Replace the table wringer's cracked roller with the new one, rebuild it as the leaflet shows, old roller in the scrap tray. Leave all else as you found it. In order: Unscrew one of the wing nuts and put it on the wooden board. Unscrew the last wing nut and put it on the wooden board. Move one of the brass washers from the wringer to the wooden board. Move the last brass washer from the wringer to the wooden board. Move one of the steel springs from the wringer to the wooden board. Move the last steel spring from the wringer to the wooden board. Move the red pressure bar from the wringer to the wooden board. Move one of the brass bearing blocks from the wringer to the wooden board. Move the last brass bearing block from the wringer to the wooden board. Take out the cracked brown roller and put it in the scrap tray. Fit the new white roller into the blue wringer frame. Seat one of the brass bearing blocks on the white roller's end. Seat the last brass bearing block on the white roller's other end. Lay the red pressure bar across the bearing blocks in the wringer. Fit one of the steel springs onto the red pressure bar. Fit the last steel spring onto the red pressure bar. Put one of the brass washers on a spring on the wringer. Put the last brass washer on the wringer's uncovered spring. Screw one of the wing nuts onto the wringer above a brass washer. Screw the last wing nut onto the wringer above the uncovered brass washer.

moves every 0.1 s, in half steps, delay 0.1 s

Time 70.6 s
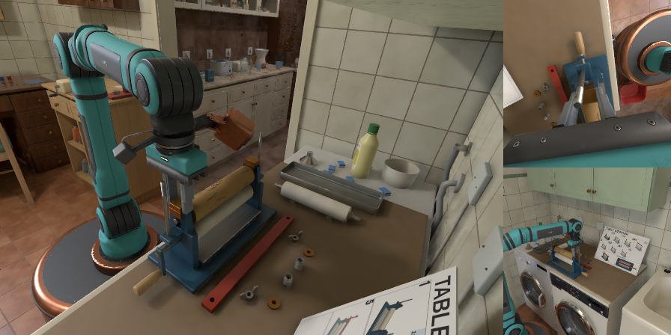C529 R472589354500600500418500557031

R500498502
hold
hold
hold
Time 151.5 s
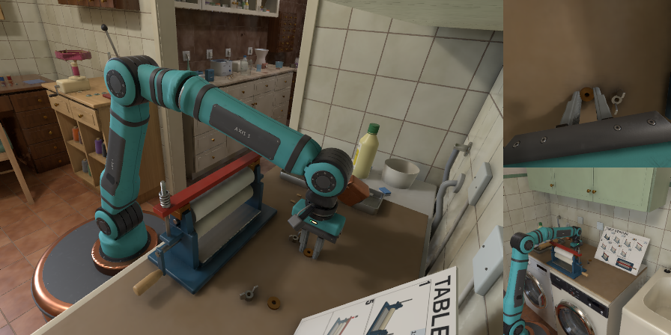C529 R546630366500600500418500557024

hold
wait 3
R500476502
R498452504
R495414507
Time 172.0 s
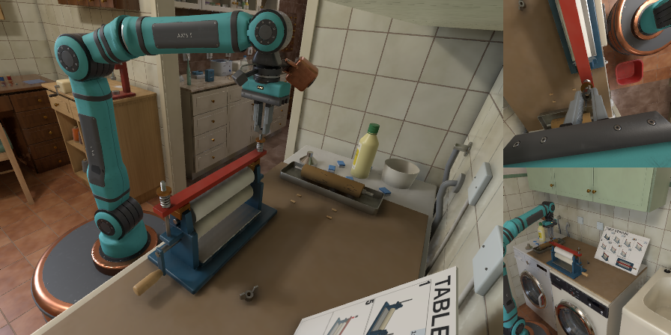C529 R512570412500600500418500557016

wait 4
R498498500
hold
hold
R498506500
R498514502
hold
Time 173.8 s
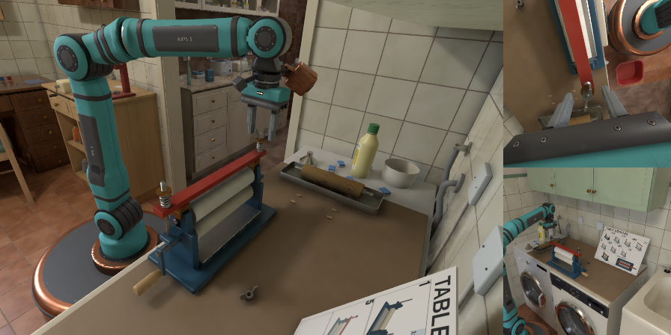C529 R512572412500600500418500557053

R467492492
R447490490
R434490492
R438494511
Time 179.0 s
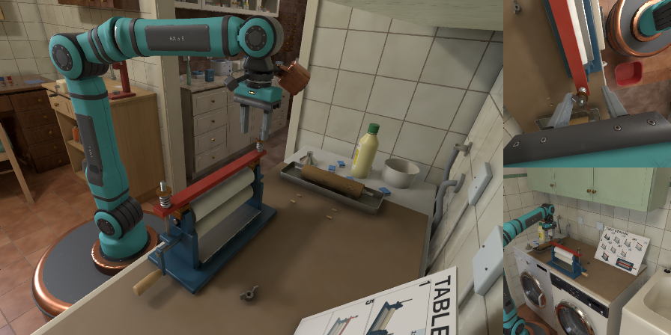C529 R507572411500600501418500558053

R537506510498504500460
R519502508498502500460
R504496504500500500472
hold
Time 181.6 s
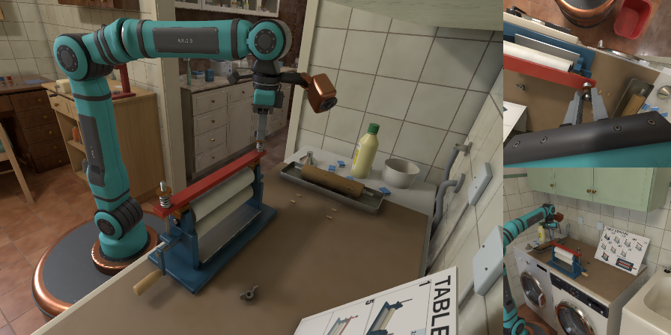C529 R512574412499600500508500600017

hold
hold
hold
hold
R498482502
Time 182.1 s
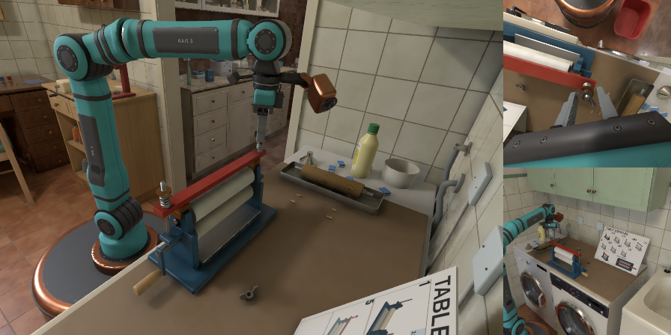C529 R512574412499600500508500600036

R498460500
R497440490500492500500
R497432473500480500500
R495444453500468500500
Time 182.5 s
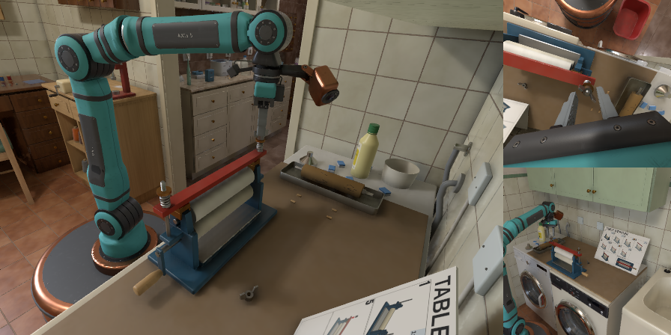C529 R512567411499600500505500600036

R497464439500458500500
R496484431500452500500
R494494427500450500500
R494496427500448500500
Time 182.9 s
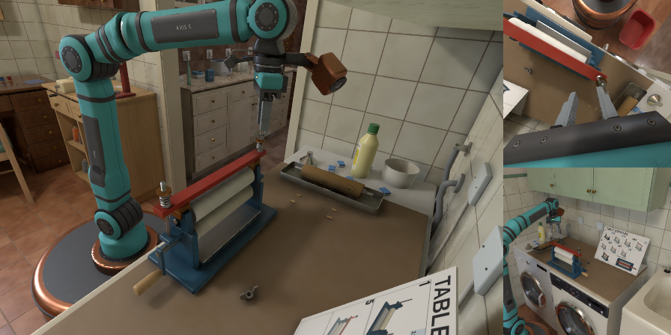C529 R512563401499600500481500598036

R495498425500448500500
R495498425500448500500
R495498425500448500500
R494496427500448498500
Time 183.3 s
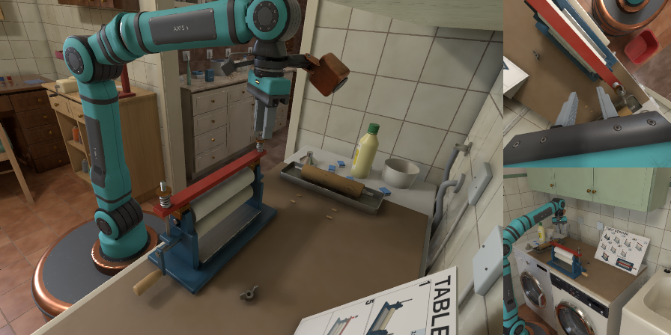C529 R512563389499600500454499589036

R494498427500448498500
R497502425500448500500
R495504423498450500500
R494524417498454500500
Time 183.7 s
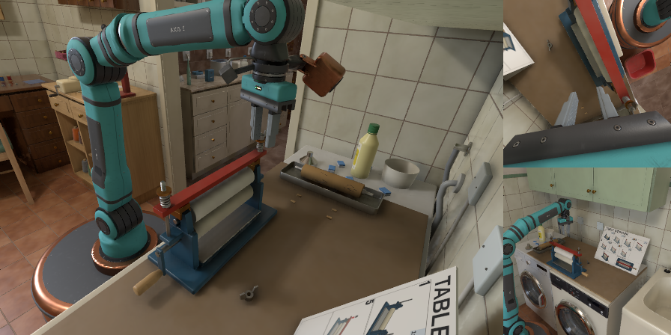C529 R511563377500600501430500572036

R493554409498460500500
R491586404500472500500
R491608408500484500500
R490620414
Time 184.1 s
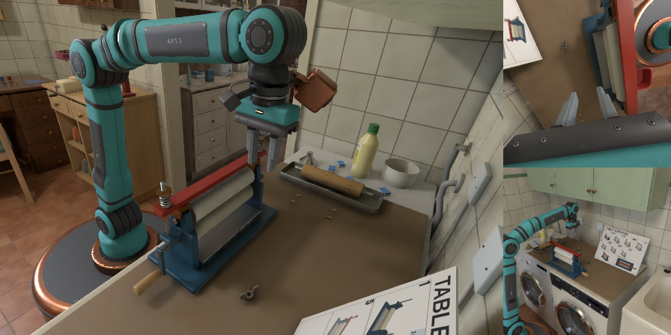C529 R511574362500600501419500558036

R489626418
R491628420
R489628420
R491628422
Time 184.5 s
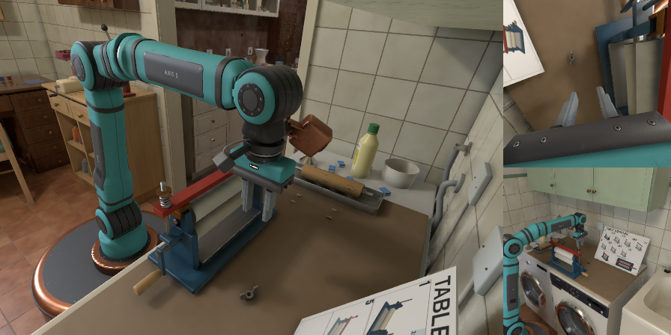C529 R510594349500600501418500557036

R491626420
R492610431
R493590443
R494558463
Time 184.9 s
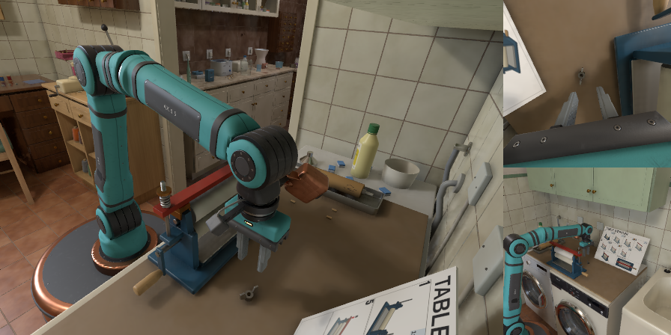C529 R509613337500600501418500557036

R496530481
R497512494
hold
R498498502
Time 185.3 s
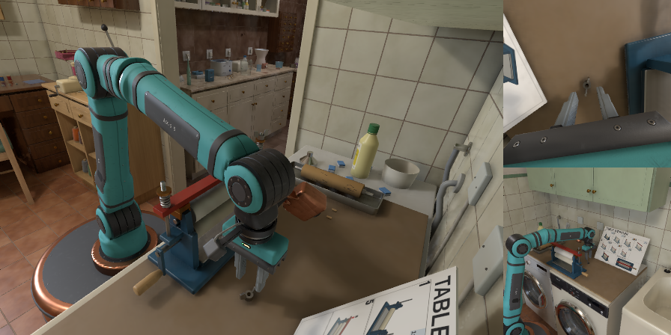C529 R509617335500600500418500557036

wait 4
R500496502
hold
R500496504
hold
hold
hold
R498510502
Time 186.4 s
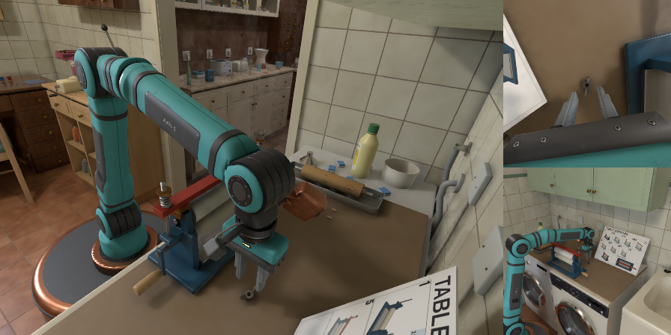C529 R509617335500600500418500557036

R498526502
R498546502
R500558502
R500556502
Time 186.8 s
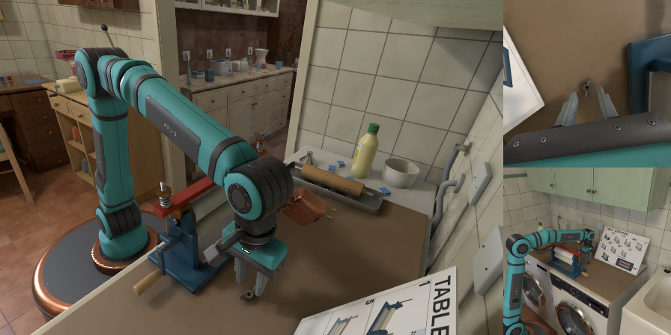C529 R509623335500600500418500557036

R500542502
R498524504
R498510502
hold
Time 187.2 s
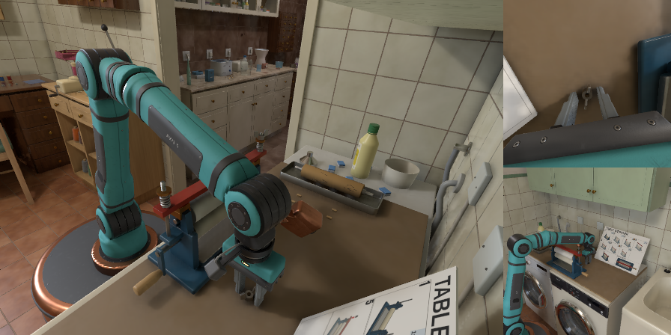C529 R509629335500600500418500557036

R498498502500498500464
hold
hold
hold
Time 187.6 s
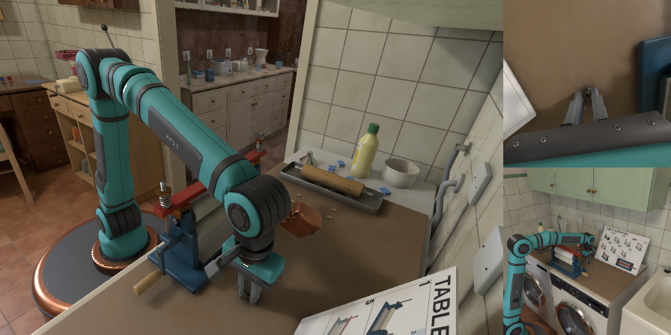C529 R509629335500600500418500557016

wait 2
R500474502
R498448502
R494408503
R485378506
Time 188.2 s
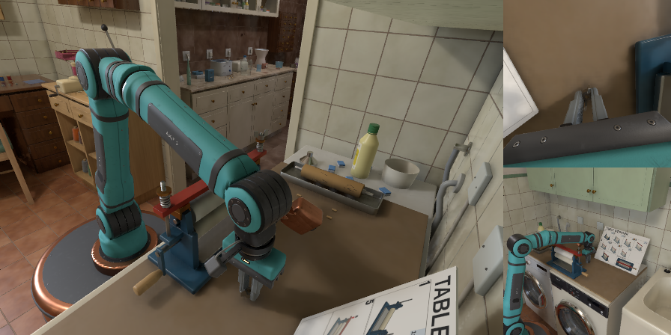C529 R509623335500600500418500557016

R473360511
R460352513
R452352517
R450350518
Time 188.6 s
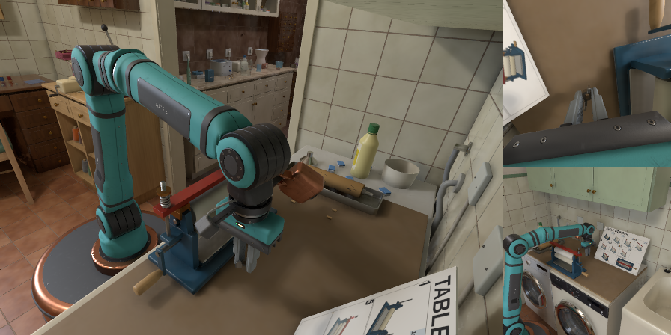C529 R504601336500600500418500557016

R448352518
R448354518
R439356521
R431364524
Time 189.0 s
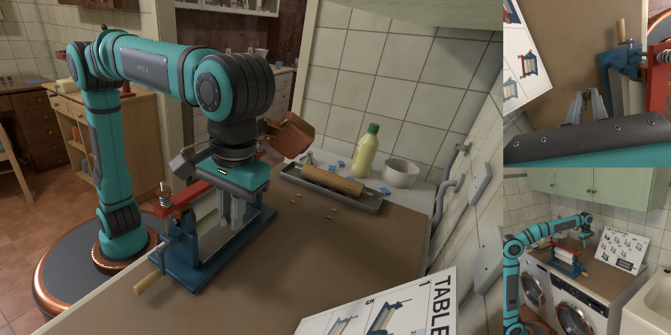C529 R496579339500600500418500557016

R410386532
R389412537
R372448541
R370478543
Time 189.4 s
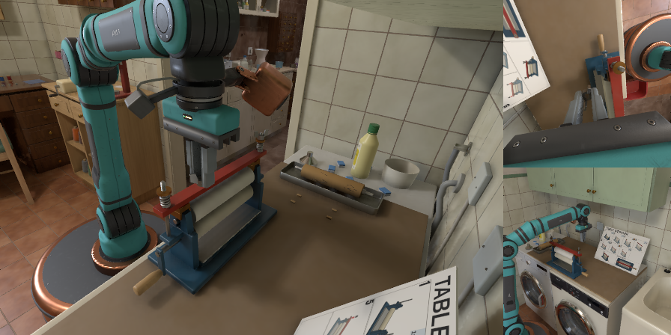C529 R480563343501600500418500557016

R397510534
R435532523
R471538511
R490532503
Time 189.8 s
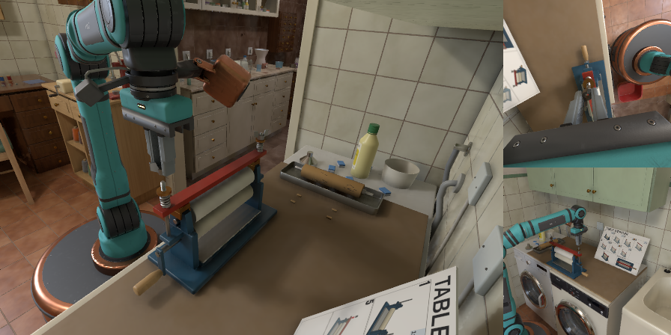C529 R467567347500600500418500557016

R496522502
R498514504
R498508504
hold
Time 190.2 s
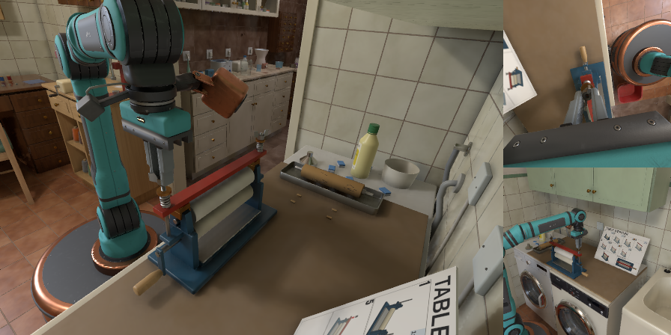C529 R467570347500600500418500557016

hold
R498498502
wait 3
R500506502
R500512502
R498512502
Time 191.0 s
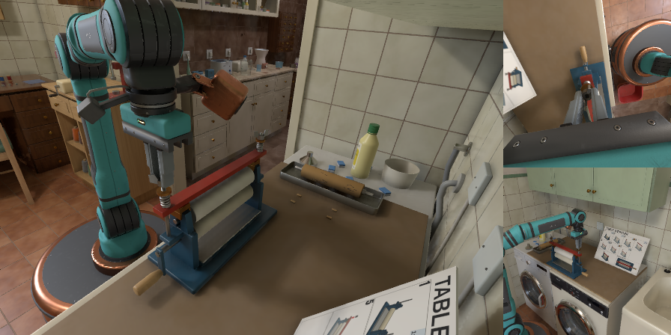C529 R467571347500600500418500557016

R498508504
hold
hold
hold
R498500502500500500537
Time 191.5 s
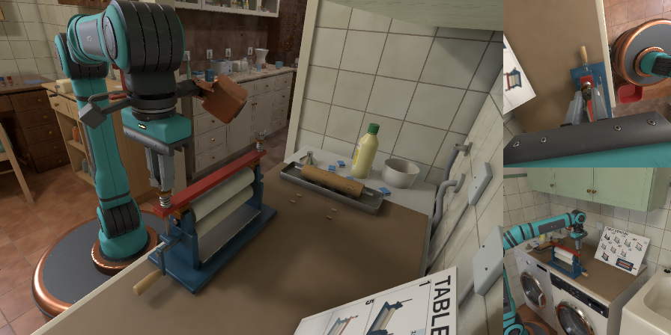C529 R467572347500600500418500557016

hold
hold
hold
R498496504
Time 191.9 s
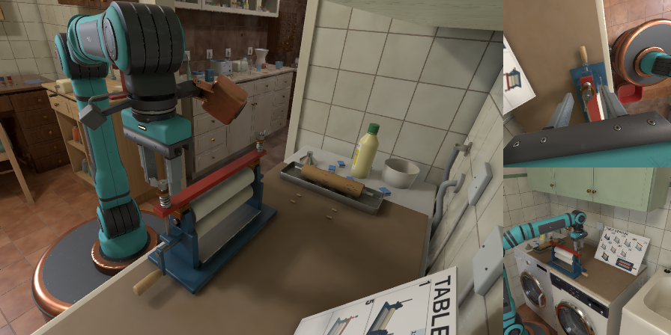C529 R467572347500600500418500557053

hold
R488494499
R467492492
R447490490
R434492494
R438494513
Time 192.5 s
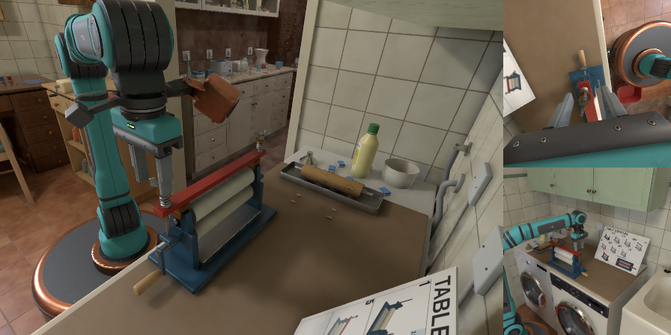C529 R461572346500600500418500557053

R449496538
R475498561
R505498575
R537498567
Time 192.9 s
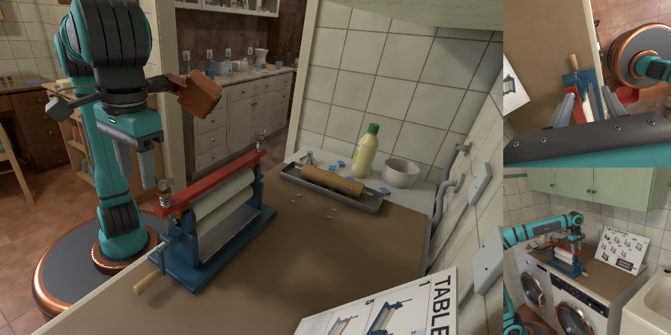C529 R456571352500600500418500557053

R561498543
R566498508500500500500
R554498470
R523498444
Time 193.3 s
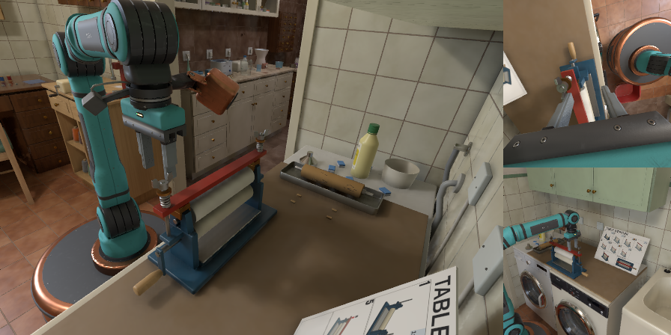C529 R465571356499600500418500557052

R488498430
R457498439
R434498462
R432498500
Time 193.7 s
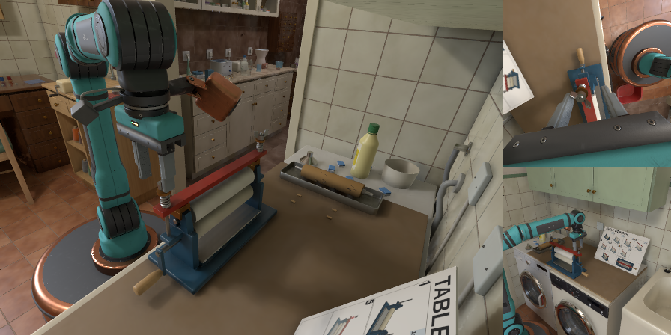C529 R461572346500600500418500557053

R447498538
R476498566
R511498576
R541498563
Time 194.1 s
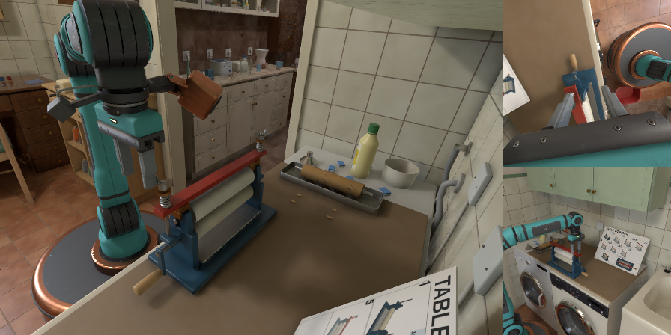C529 R456572353500600500418500557053

R562498537
R563498499
R549498463
R517498440
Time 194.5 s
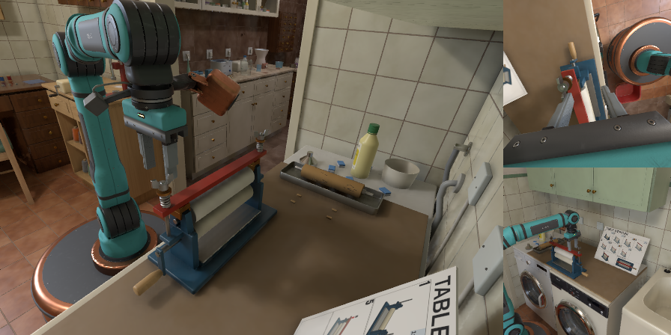C529 R465572356499600500418500557052

R482498429
R450498442
R431498470
R433498508
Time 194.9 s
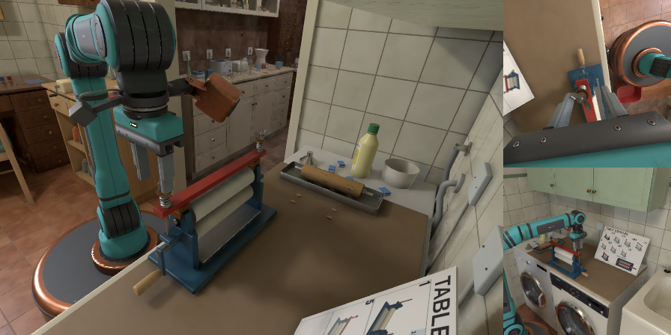C529 R459572346500600500418500557053

R452498547
R482498568
R517498575
R547498560
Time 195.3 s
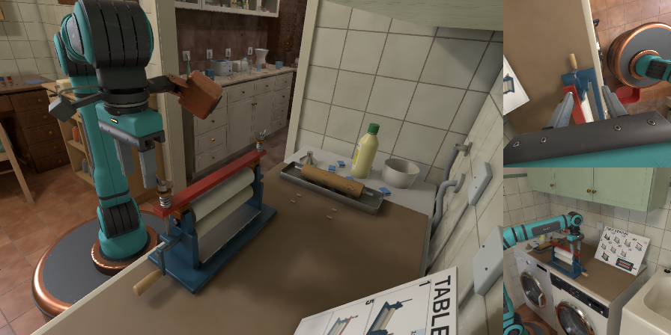C529 R456572354500600500418500557053

R565498530
R561498493
R541498457
R509498437
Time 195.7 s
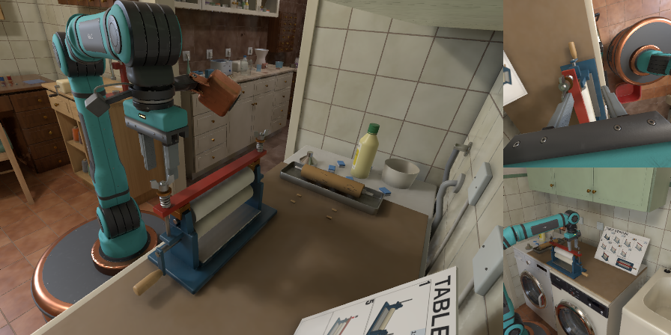C529 R465572355499600500418500557052

R474498430
R446498445
R430498476
R436498515
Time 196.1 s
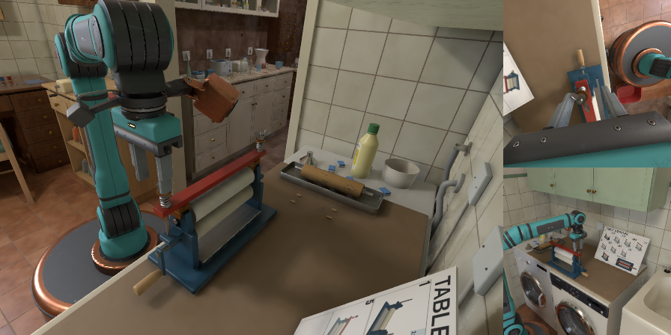C529 R460572346500600500418500557053

R458498551
R490498571
R526498573
R552498554
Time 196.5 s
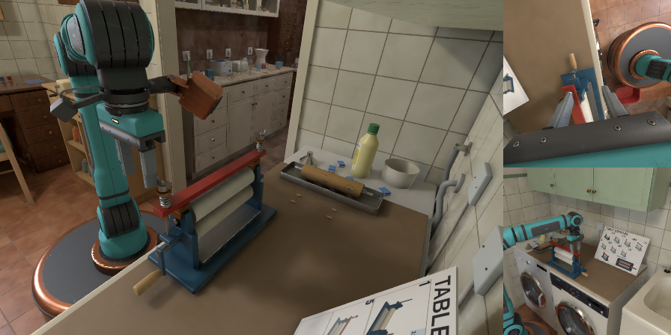C529 R456572354500600499418500557053

R566498524
R558498485
R536498452
R504498434
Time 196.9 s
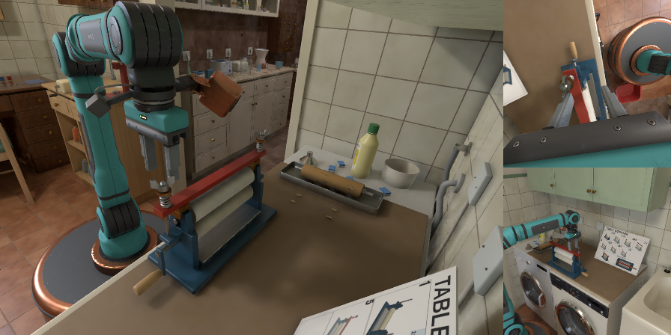C529 R465572355499600500418500557052

R468498432
R467500452
R500504482500498500500
R530506505
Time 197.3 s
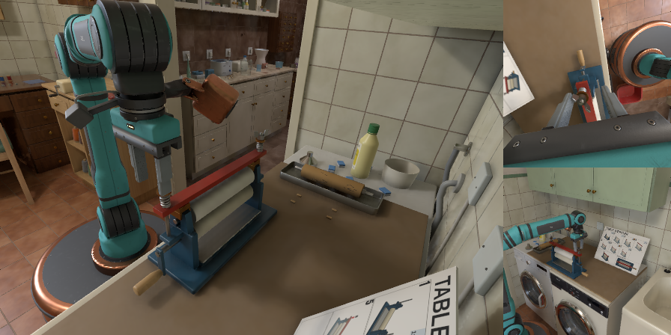C529 R463573346500600500418500557053

R535504512
hold
hold
R500496504500500498460
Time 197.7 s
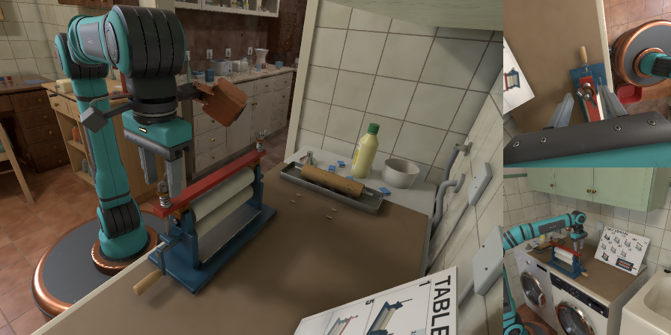C529 R467573347499600500417499556053

R500498502500500500460
R498498502500500500460
R498498502500500500472
hold
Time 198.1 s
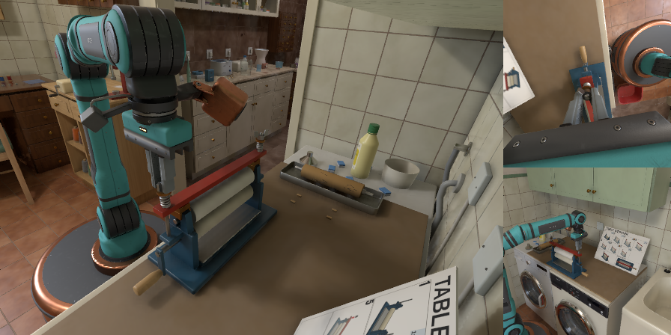C529 R467573347500600500417499556016

hold
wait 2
R498498502498540500500
R498498502498578500500
R498498502500608500500
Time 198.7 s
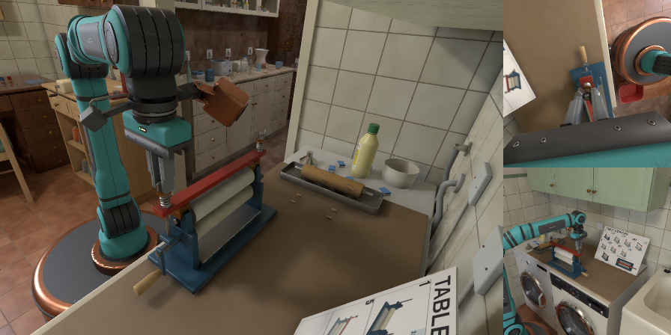C529 R467573347500600500427500568016

R498498502500612500500
R498498502500600500500
R498498502498582500500
R498498504498564500500
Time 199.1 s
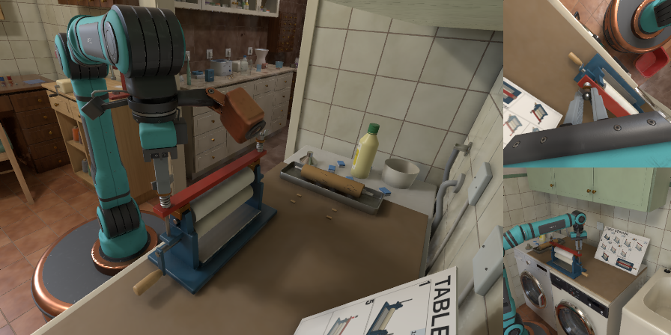C529 R467573347500600501475499597016

R498496504498550500500
R498496504500542500500
R498498504500536500500
R498498504500528500500
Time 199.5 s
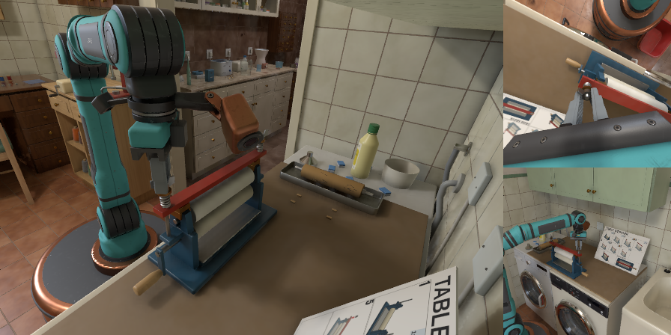C529 R467573347500600500499500600016

R498496504500522500500
R498496504500516500500
R498498502500498500500
hold
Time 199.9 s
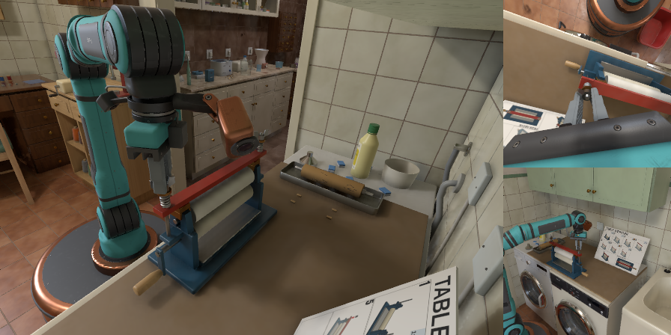C529 R467573347500600500507500600017

hold
hold
hold
R498498502500500500519
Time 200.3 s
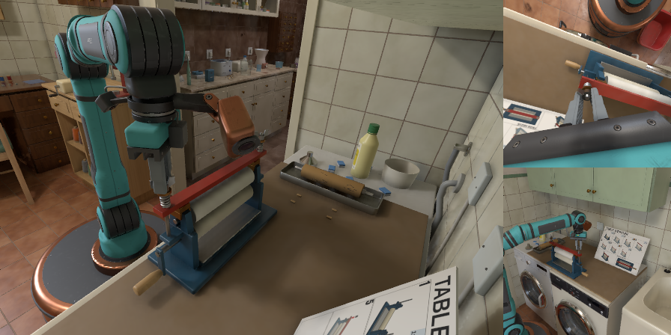C529 R467573347500600500504500600017

hold
hold
hold
R500494504
R500480504
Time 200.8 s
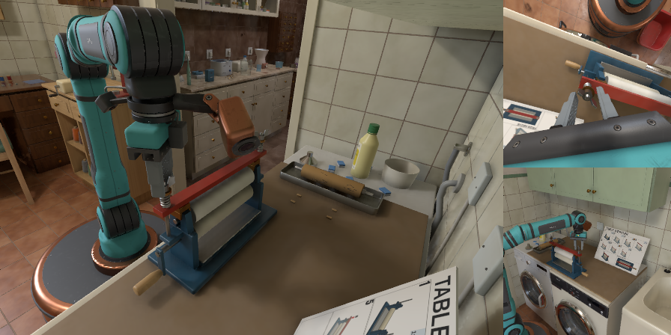C529 R467573347500600500504500600036

R498462504
R495436505
R491414509
R475406523
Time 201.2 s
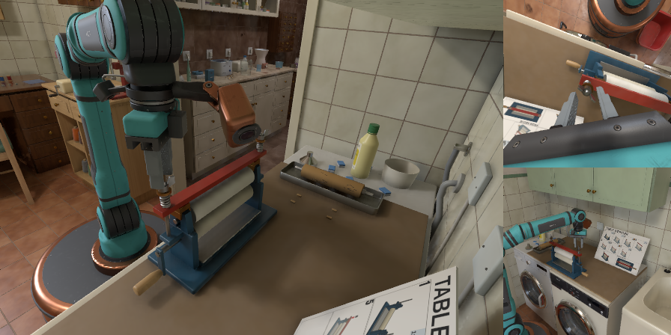C529 R467566347500600500504500600036

R457410541500500500540
R434430565500500500540
R418452581500500500539
R411470590
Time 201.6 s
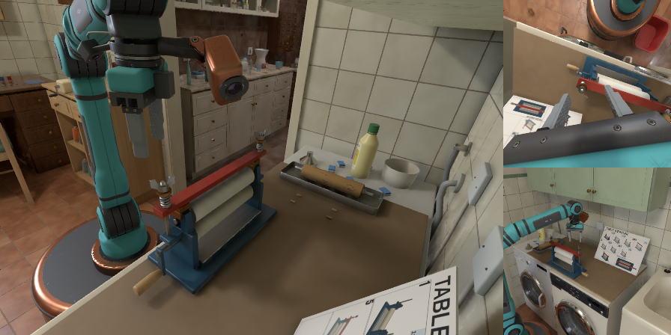C529 R459554355500600500504500600079

R409480590
R420484579
R436488561
R461492540
